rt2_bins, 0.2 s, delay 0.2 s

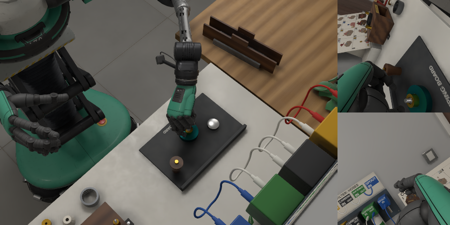R 511 -99 413, 63 77 -12, 76 -57 33, 96, tips 15 -12 123, 21 106 124, 4 106 125, -13 107 122, -28 104 102. L 566 207 70, 47 11 -87, -28 96 -3, 18, tips 15 -24 124, 15 -70 125, 7 -44 66, -10 -42 58, -22 -40 53. Base. Camera 946 -171 1128, -37 30 -88, 63 78 0

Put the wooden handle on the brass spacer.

0 128 128 128 128 128 128 0 128 128 128 128 128 128 128 128 128 128 128 128 128 128 128 140 110 132 115 152 177 201 128 128 128 128 128 128 128 129 129 128 128 130 128 128 128 128 128 128
